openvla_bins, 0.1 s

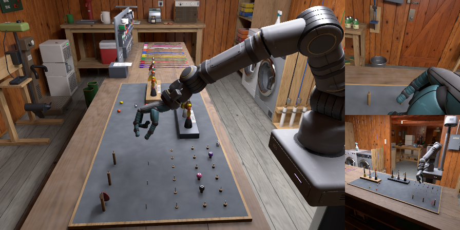R -87 56 721, -25 97 -5, -90 -21 38, 9, tips 13 24 104, 13 55 105, 6 37 62. Base. Camera 535, 0 -89 -46

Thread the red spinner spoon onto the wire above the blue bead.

118 140 116 127 129 128 29 128 128 128 128 128 128 128 128 128 128 128 128
